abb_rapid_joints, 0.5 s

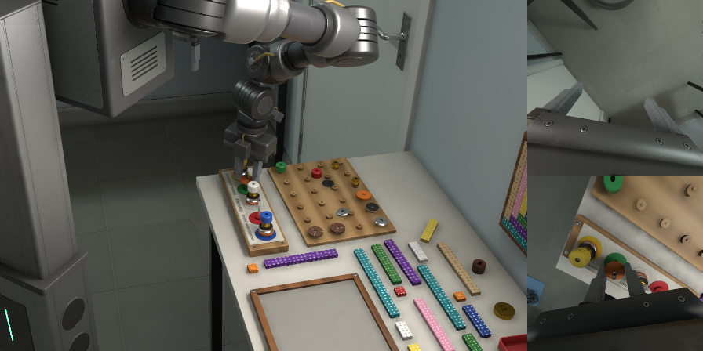R joints 67 25 -115 98 -55 -24 -20, 404 -176 59, 0 5 -100, -1 -100 -5, 32. L joints 38 -6 -6 64 -3 -103 11, 633 173 170, 0 0 -100, 0 100 0, 110. Torso joints 889. Camera -801 -832 1010, 73 37 -57, 48 -88 3
T_ROB_R: MoveAbsJ [66.8,24.9,-114.7,97.9,-55.0,-24.1,-20.3], vmax, fine, tool0;
T_ROB_R: g_MoveTo 32.0;
T_ROB_L: MoveAbsJ [38.4,-5.6,-6.0,64.5,-2.9,-103.2,11.1], vmax, fine, tool0;
T_ROB_L: g_MoveTo 110.0;
Set_torso [888.7];

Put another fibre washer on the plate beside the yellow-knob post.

T_ROB_R: MoveAbsJ [65.7,22.4,-115.5,94.9,-56.3,-25.0,-19.4], vmax, fine, tool0;
T_ROB_R: g_MoveTo 0.0;
